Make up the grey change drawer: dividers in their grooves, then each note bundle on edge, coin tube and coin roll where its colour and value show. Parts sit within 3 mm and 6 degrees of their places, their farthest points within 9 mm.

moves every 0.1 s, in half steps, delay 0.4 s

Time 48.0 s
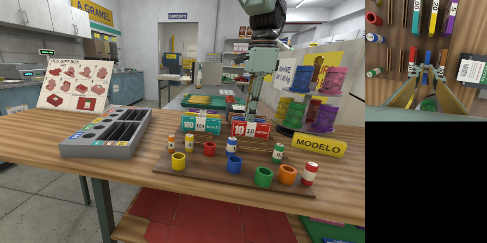C520 R568547403500600500520500598015e484423330

R500488500
R498472500
R494442501500502500500
R487420504500506500500
R465408506498512502500
R441414510498520502500
R418434516498528500500
R404454518498534500500
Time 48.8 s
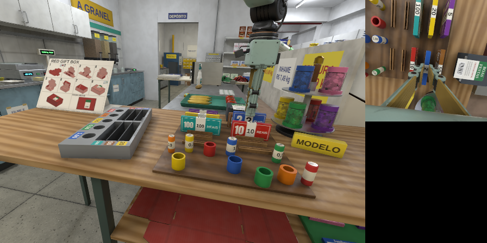C520 R567539403501600500521499598015e482420329

R396476520498536502500
R392490520499536504500
R392498522499538504500
R390498521498538502500
R390500521500538502500
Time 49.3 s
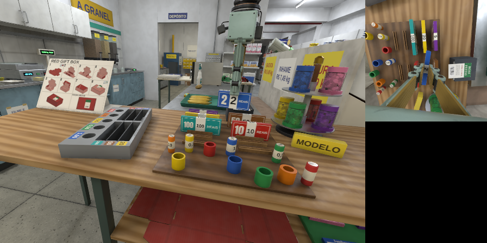C520 R548522407502600500543499590015e469402327

R390498521500538502500
R392498520501536504500
R392500520499536504500
R392500520499538504500
R390500521498538502500
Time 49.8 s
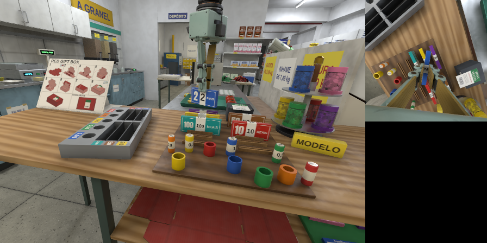C520 R519521413502600500571499570015e452389329

R390498521500538502500
R390498521500538502500
R392500520501536504500
R396504522501536504500
R406518518499534504500
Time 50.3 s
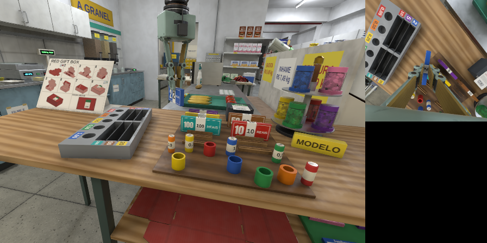C520 R491521418502600500591499542015e436381331

R418534516499528504500
R439552512500520502500
R461560507500514502500
R480554503
R494534501
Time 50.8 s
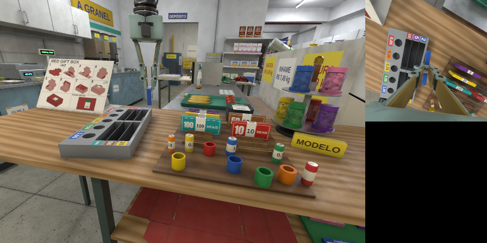C520 R464524424501600499599499510015e422376333

R500514500502500502500
hold
hold
hold
R500506500
